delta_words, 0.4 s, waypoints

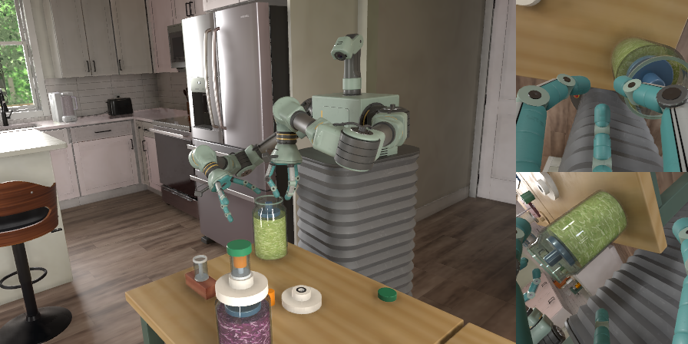R -92 460 1329, 56 59 -59, 42 41 81, 142, tips 0 -82 147, 71 41 147, -71 41 147. L 61 376 1162, -7 99 -10, -98 -5 21, 29, tips 0 22 147, 19 -11 146, -20 -11 147. Base. Camera 597, -1 26 97, 100 5 0

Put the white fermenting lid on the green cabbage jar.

R right 0 tipaway 0m500500500 L right 36 down 18 near 92 tipnear 1 ccw 14 tipleft 12 open 53t500529500i525485500m475485500 B500500500
